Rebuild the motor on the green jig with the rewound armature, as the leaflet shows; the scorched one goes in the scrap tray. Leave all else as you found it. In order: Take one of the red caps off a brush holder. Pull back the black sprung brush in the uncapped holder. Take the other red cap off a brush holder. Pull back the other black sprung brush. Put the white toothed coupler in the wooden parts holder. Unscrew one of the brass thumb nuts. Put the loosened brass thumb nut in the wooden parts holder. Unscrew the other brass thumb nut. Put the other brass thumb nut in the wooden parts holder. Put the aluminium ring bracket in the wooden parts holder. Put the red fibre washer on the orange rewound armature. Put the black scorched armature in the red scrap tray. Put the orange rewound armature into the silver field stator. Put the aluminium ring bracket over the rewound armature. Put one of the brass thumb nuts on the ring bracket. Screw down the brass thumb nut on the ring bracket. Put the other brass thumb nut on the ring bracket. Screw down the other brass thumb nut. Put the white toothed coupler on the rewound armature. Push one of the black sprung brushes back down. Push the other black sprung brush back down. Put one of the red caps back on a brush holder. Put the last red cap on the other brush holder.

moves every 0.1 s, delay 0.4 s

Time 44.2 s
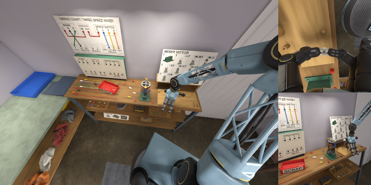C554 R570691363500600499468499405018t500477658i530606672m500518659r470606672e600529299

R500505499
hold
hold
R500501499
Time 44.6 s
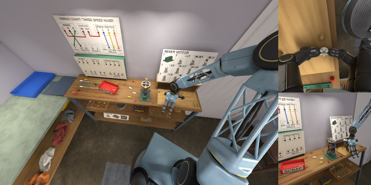C554 R571698362500600499468499405018t500477658i530606672m500518659r470606672e601532304

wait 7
Rm500495499
Rt500501499m500498499
Rt500499500i500501500m500499500r500501500
Rm500501500
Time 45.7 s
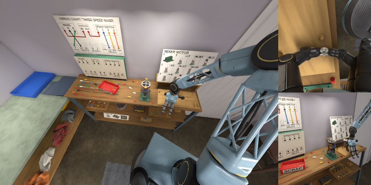C554 R571699362500600500468500405018t500477657i530606672m500518659r470606672e600533304

Rt500499500
Rt500499500i500500501m500502500r500500501
Rt500498500i500500501m500502500r500500501
Rt500494500i500501499m500507500r500501499
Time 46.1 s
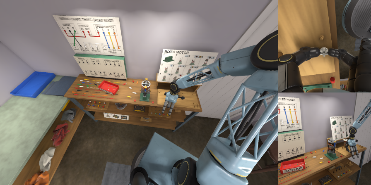C554 R571699362500600499468499405019t500476657i530606672m500518660r470606672e601533304

Rt500493501i500508494m500508500r500508494
Rt500494501i500512492m500508500r500512492
Rt500495502i500513490m500505501r500513490
Ri500511491m500502501r500511491
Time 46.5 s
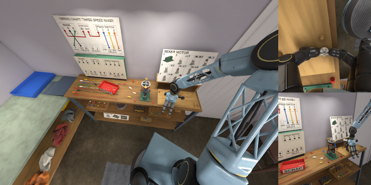C554 R571699362500600499468499405022t500475657i530605672m500520659r470605672e601533304

Ri500508493m500500501r500508493
R499496499t500501501m500501501
R499489499t500504500i500501499m500497499r500501499
R496478503t500507498i500493506m500494497r500493506
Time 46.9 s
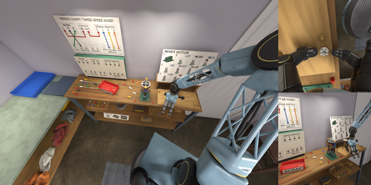C554 R571699362500600499468499405035t500470657i530616664m500528659r470616664e601533304

R491468508
R481464516t500499500i500503498m500500501r500503498
R473466524t500499500i500503498m500499501r500503498
R471465526500504500500t500498501i500505495m500502502r500506495
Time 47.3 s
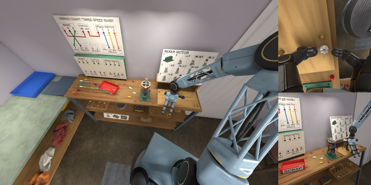C554 R571695362500600499468499405033t500471658i530623658m500527660r470623658e601531303

R474461521500510500500
R479454514500516500500i500504497m500502501
R484450508500521500500
R486449506500524500500i500504496
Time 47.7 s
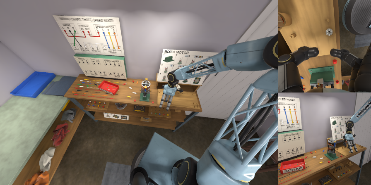C554 R563680371500600500467500406028t500473657i530622659m500524659r470622659e598527298

R485448505500526500500i500501499
R482456504500527500500
R479469501500529500500
R479483500500531500500
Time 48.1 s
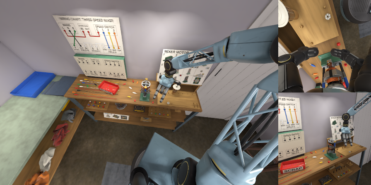C554 R554660376500600500444500417030t500472658i530624657m500526660r470625657e590520292

R480491499499531500500
R480495498499531500500
R478498497500531500500
R477499497500530500500
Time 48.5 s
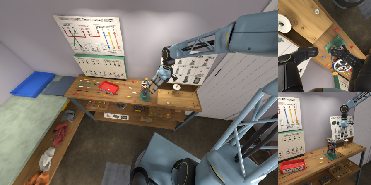C554 R546643378500600500415500448031t500472658i530625657m500526660r470625657e581514283

R477500497500530500500
R477500497500531500500
R476500496500531500500
R477500497500531500500
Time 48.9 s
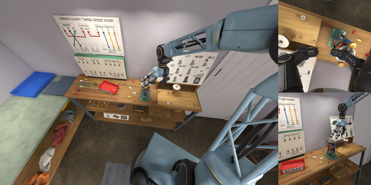C554 R538641377500600500400500492031t500472658i530624657m500526660r470625657e574512283

R477500497500531500500
R478500497500531500500
R479500497500530500500
R481504497500527500500
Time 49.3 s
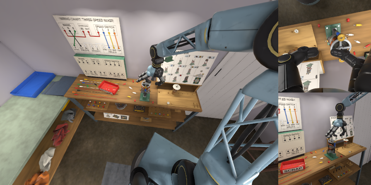C554 R528641376500600500407500537031t500472658i530624657m500526660r470625657e567512283

R482510497500523500500
R487517498500515500500
R494523499
R498523498
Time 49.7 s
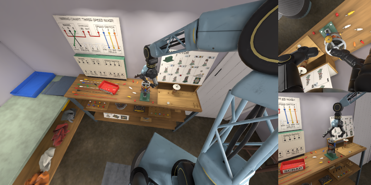C554 R519641375500600500433500574031t500472658i530624657m500526660r470625657e560512283

R500518498501500500500
R500511498
hold
hold
